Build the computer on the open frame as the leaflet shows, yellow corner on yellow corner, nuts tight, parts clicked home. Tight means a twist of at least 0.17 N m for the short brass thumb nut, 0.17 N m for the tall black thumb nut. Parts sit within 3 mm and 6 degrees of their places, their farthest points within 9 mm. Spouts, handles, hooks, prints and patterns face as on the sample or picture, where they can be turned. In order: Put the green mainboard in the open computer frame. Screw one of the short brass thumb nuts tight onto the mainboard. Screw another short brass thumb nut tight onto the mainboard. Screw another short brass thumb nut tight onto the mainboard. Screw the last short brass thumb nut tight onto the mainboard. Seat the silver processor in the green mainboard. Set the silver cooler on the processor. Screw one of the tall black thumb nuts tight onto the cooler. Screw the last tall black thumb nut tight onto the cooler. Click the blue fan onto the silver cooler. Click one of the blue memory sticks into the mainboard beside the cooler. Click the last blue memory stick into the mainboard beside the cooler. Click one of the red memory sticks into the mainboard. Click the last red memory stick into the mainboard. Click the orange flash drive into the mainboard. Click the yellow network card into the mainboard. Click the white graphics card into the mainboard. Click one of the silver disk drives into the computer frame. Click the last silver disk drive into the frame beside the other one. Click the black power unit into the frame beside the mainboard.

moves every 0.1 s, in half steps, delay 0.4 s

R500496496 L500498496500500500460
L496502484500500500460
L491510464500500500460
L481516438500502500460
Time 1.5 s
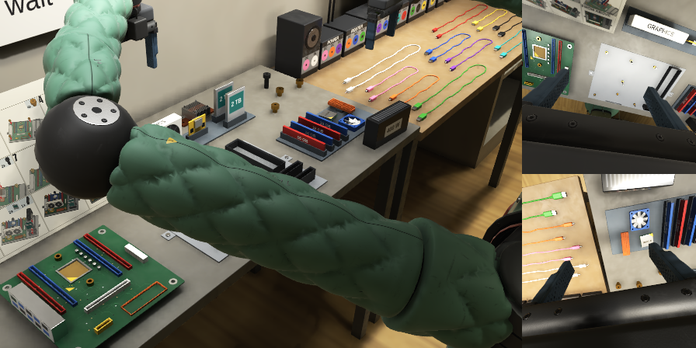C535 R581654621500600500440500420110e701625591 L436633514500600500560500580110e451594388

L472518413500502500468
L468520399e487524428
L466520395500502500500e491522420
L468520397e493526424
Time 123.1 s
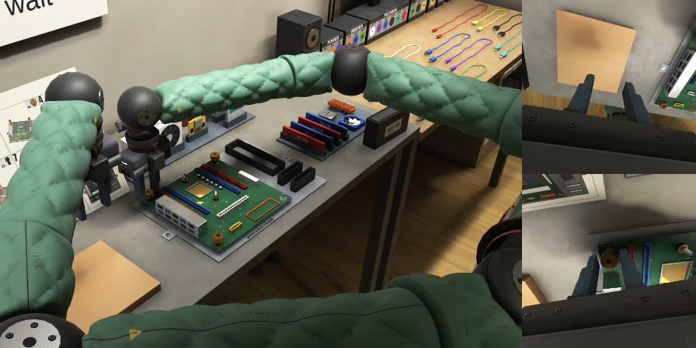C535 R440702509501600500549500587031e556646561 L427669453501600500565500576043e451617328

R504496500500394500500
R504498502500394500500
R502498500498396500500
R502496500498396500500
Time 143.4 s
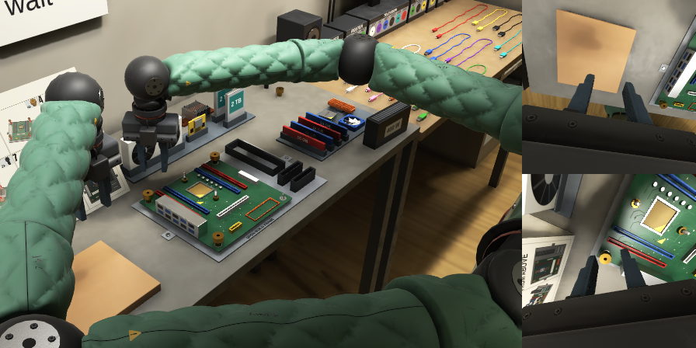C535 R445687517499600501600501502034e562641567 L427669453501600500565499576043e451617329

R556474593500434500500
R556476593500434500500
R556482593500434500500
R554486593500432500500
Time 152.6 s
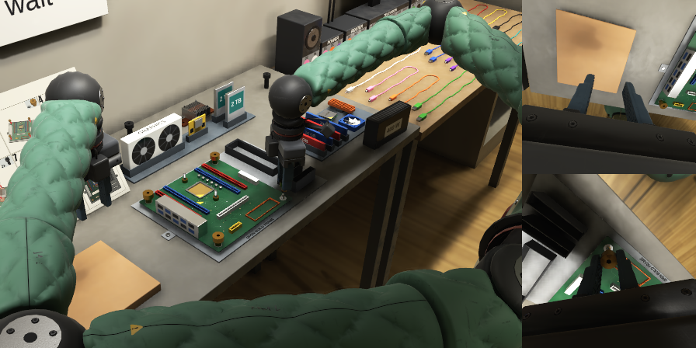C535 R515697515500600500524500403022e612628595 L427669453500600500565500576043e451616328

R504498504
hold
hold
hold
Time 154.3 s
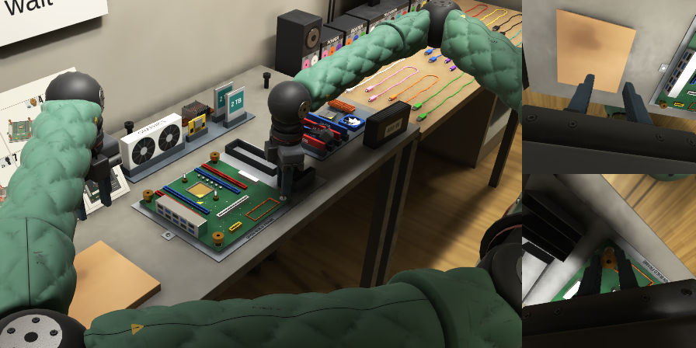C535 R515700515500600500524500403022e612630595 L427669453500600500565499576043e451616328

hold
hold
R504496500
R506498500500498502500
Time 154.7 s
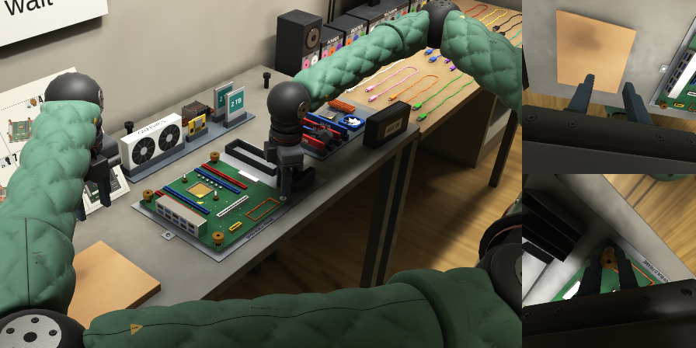C535 R515700515500600500524500403022e612630595 L427669453501600500565499576043e451616328

hold
R504500502
R502500504
R500500502
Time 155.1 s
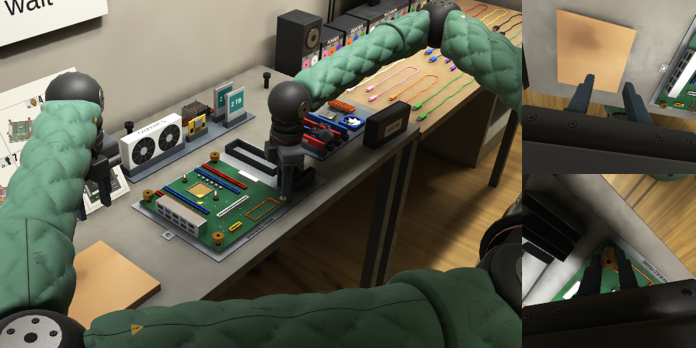C535 R515700515500600500524500403022e612630595 L427669453500600500565499576043e451616328

R498502500
R498502498
R502502496
R506498496
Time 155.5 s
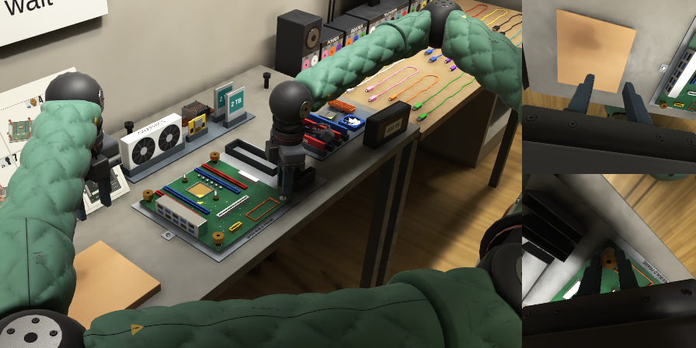C535 R515700515499600500525500403022e613630595 L427669453500600500565499576043e451616328

R508496498
R508496500
R508498500
R506498500
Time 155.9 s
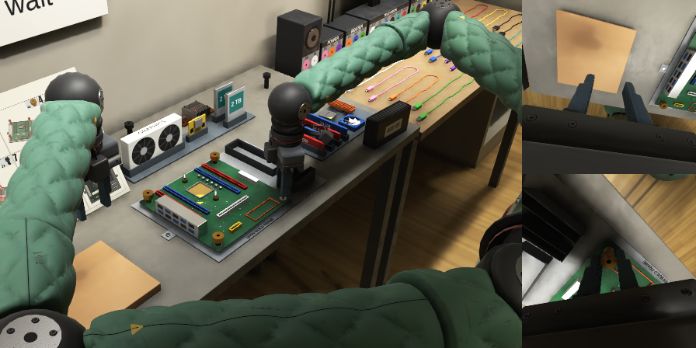C535 R515701515499600500525500403022e612631595 L427669453501600500565499576043e451616328

R504500500
R504504500
hold
hold
hold
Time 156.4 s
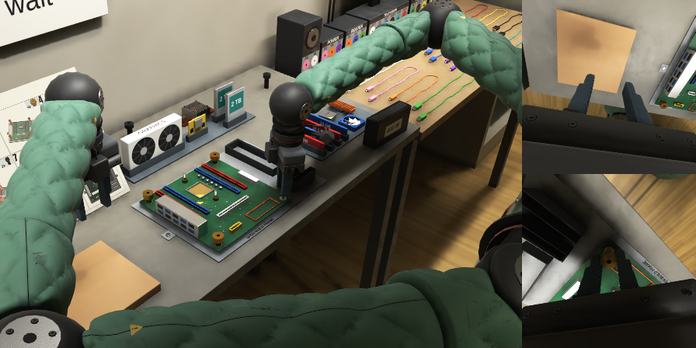C535 R515701515499600500525500403022e612631595 L427669453501600500565499576043e451616328

hold
R504496500500528500500
R504496500500558500500
R504496500500582500500e492502498
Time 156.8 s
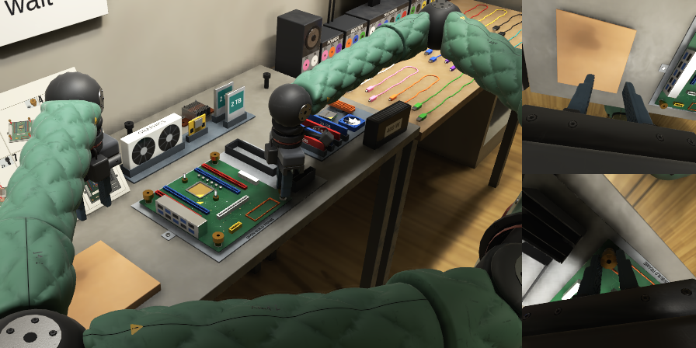C535 R515702515499600500525500403022e612631595 L427669453501600500565499576043e451616328

R504498500498600500500
R504498500498610500500
R504498502500610500500e494508498
R504498502498612500500
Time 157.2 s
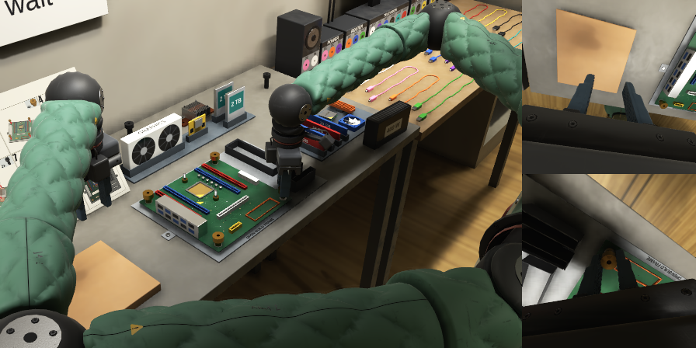C535 R515702515499600500503500400021e612632595 L427669453500600500565500576043e451616328

R504498502498612500500
R504498502500610500500e492504498
R504498502500610500500
R506498502500612500500
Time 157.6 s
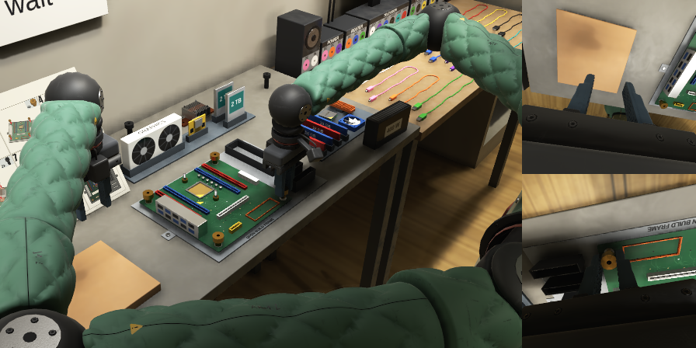C535 R515702515499600500431500427021e612632595 L427669453500600500565499576043e451616328

R506498502500608500500e500508502
R506498502498608500500
R508498502500608500500
R508498502500604500500e498506500
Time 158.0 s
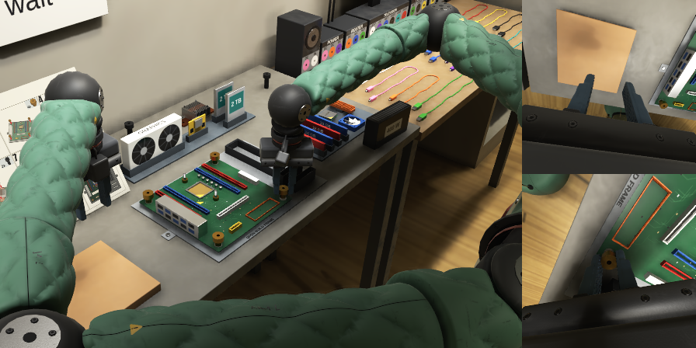C535 R515702515500600500400500504021e612633595 L427669453500600500565499576043e451616328

R508498502500606500500e494502498
R508498502500604500500e494508498
R508498500500606500500e494510498
R508498500500606498500e492512498
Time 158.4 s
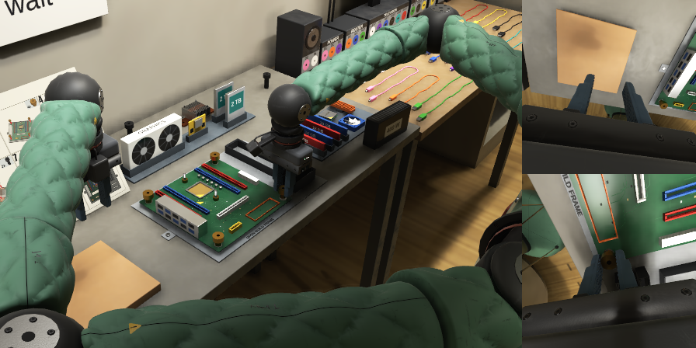C535 R515702515500600500434500575021e612634595 L427669453501600500565499576043e451615328

R508498500498604498500e494512500
R508498498498604498500e494510500
R508498498498608498500e494510500
R508498498498610500500e494510498
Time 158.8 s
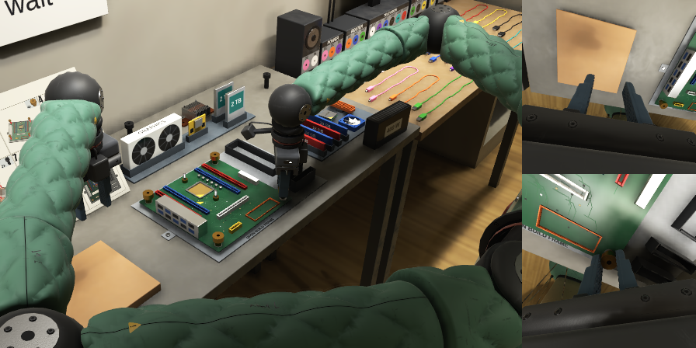C535 R515702515499600500508500600021e613634595 L427669453501600500565500576043e451615328

R508498498498610500500e496510498
R506498498498610500500e494512498
R506498498498610500500
R506498498498598500500
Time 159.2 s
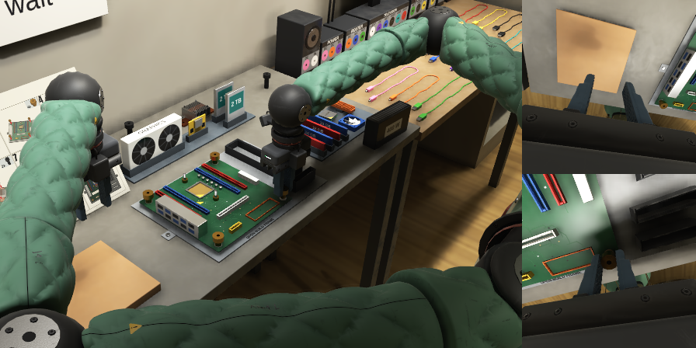C535 R515702515499600501578500562021e612635595 L427669453501600500565500576043e451616328

R504498498498580502500e498508500
R504498498498552502500
R504498498498522500500
hold
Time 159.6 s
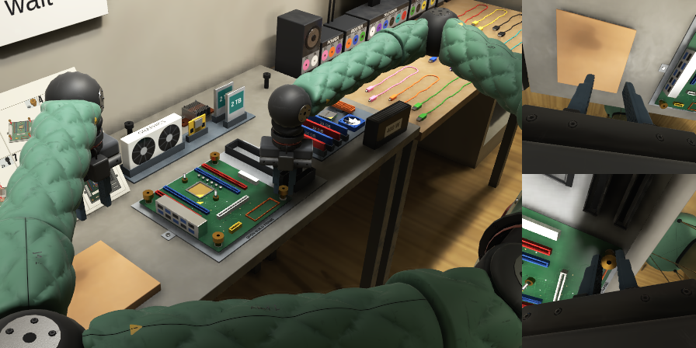C535 R515702515500600501600500494021e612636595 L427669453501600500565499576043e451616328

hold
R504498498498468500510
R504498498498436500500
R504498498500414500500e496500500
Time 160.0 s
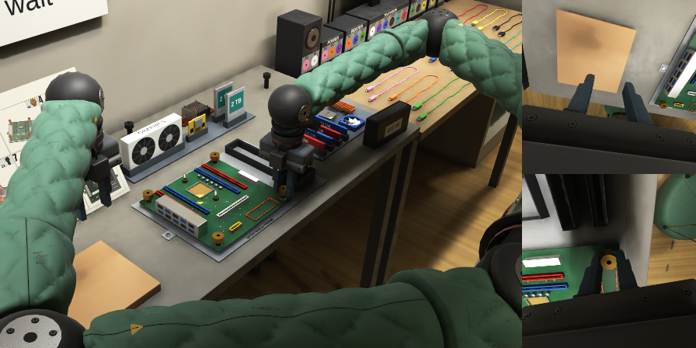C535 R515702515500600501584500445021e612636595 L427669453500600500565500576043e451616328

R504498500500400500500
R502496500500394500500
R502498502500394500500e496502500
R502498502500396502500
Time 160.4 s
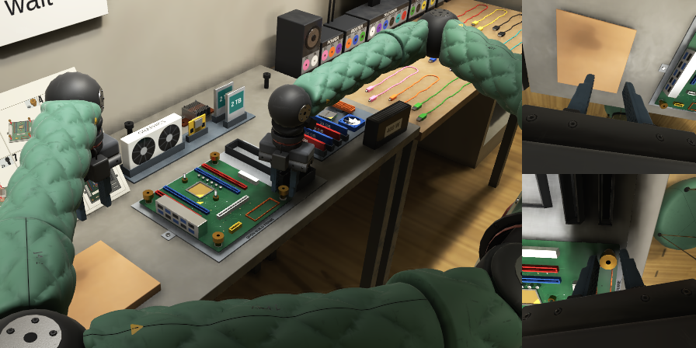C535 R515702515500600500594500465031e612637595 L427669453501600500565499576043e451616328

R504496500500394502500e496500500
R504496500500392500500
R502498500500392500500e494498498
R502500500500396500500
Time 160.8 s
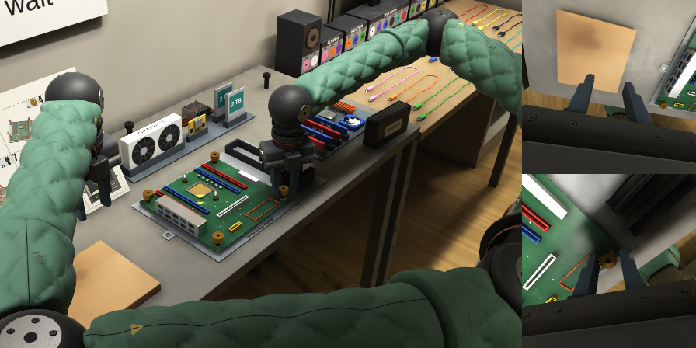C535 R515702515500600500591500541031e612636595 L427669453501600500565499576043e451616328

R502496500502394500500
R502496500500394500500e492500498
R504498500500394500500
R504498500500392502500
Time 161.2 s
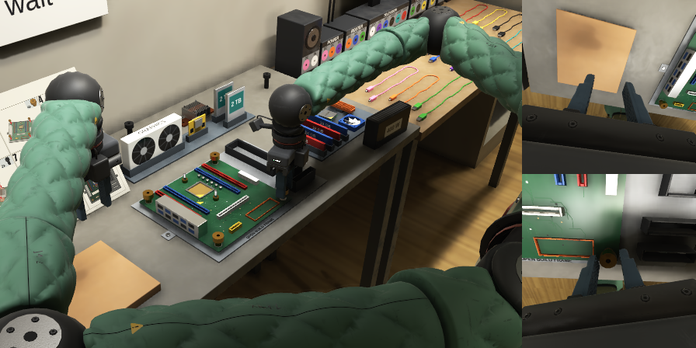C535 R515702515500600500533500595031e612635595 L427669453500600500565500576043e451616328

R504498500500392502500e496502498
R502496502500394500500
R502496500500394500500
R502496500500394500500e490498496
